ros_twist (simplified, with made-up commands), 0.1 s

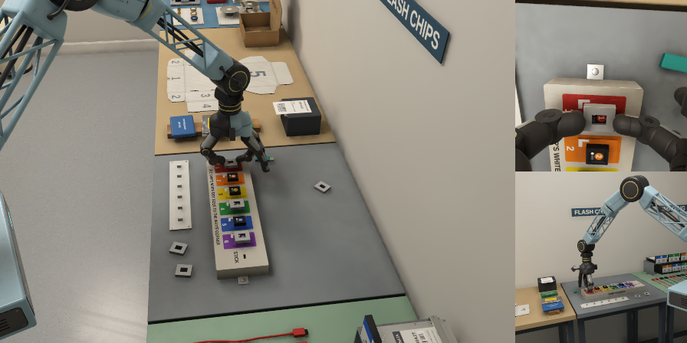R 744 229 50, 0 1 -100, 93 -37 0, 28, tips 0 -29 157, 30 94 176, 0 23 159, -30 95 176. Camera 258 -768 899, 39 68 -62, 87 -49 1

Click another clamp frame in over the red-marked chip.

twist: {linear: {x: 0.001, y: 0.000, z: 0.030}, angular: {x: 0.00, y: 0.00, z: 0.00}}
gripper: {position: 0.026}
thumb: {thumb_x: 0.000, thumb_y: -0.040, thumb_z: 0.010}
index: {index_x: 0.000, index_y: 0.000, index_z: 0.000}
middle: {middle_x: 0.000, middle_y: 0.050, middle_z: 0.020}
ring: {ring_x: 0.000, ring_y: 0.000, ring_z: 0.000}
